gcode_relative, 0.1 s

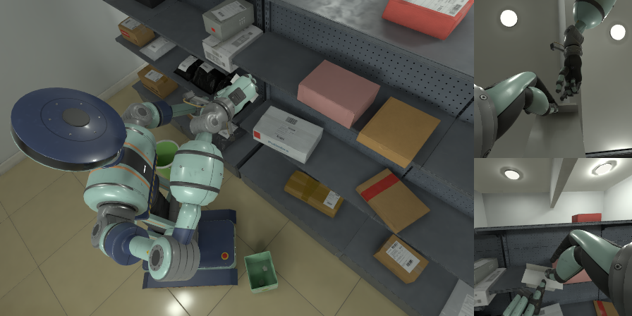R 498 126 1500, 7 77 -63, 83 30 47, 8, tips 15 30 124, 15 63 125, 6 44 75, -10 40 67. L 490 157 1438, 79 5 61, 58 29 -77, 0, tips 14 -44 124, 17 -52 126, 6 -45 63, -10 -44 55. Camera 527 -483 2091, -8 52 -85, 99 -3 -10

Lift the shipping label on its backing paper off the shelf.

T1 G91 G1 X3.2 Y3.0 Z-2.6 A0.5 B1.4 C1.3 S8.1
